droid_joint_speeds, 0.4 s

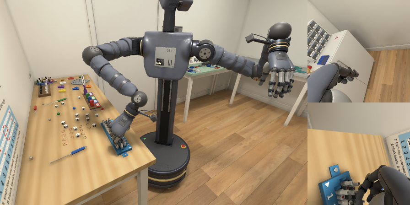R joints 89 16 -119 93 54 -85 93, 544 -123 40, -16 -37 -92, 97 -24 -7, 0, tips 18 41 107, 20 51 108, 7 44 67, -10 42 60, -21 41 54. L joints -8 70 48 121 79 -98 16, 390 459 319, 0 0 -100, -100 0 0, 96, tips 15 12 123, 21 -106 124, 4 -106 125, -13 -107 122, -28 -104 102. Torso joints 659. Base. Camera 1032 163 530, -86 -21 -47, -25 97 3

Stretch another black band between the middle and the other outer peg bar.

[-0.01, -0.04, -0.07, 0.15, -0.14, -0.17, 0.22, 1.00, 0.000, 0.000, 0.000, 0.000, 0.000, 0.000, 0.000, 0.000, 0.000, 0.000, 0.000, 0.000, 0.000, 0.000, 0.000, 0.00, 0.00, 0.00, 0.00, 0.00, 0.00, 0.00, 0.00, 0.000, 0.000, 0.000, 0.000, 0.000, 0.000, 0.000, 0.000, 0.000, 0.000, 0.000, 0.000, 0.000, 0.000, 0.000, 0.002, 0.000, 0.000, 0.000]
